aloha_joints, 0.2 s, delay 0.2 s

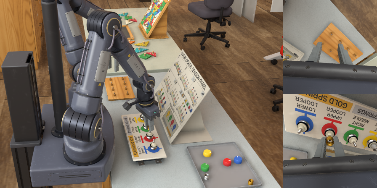R joints -67 42 -32 123 9 24 6, 328 14 953, 14 7 -99, -43 90 0, 18. L joints 12 -15 -30 127 -27 56 13, 200 420 1041, 0 0 -100, -66 76 0, 39. Torso joints 578. Base. Camera 118 -1280 1839, 12 87 -49, 99 -12 1
[0.208, -0.263, -0.523, 2.211, -0.478, 0.973, 0.219, 0.36, -1.164, 0.741, -0.552, 2.143, 0.155, 0.424, 0.106, 0.16, 0.578, 0.000, 0.000, 0.000]

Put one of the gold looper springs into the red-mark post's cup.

[0.208, -0.263, -0.523, 2.211, -0.478, 0.973, 0.220, 0.36, -1.129, 0.779, -0.522, 2.150, 0.168, 0.371, 0.093, 0.09, 0.578, 0.000, 0.000, 0.000]
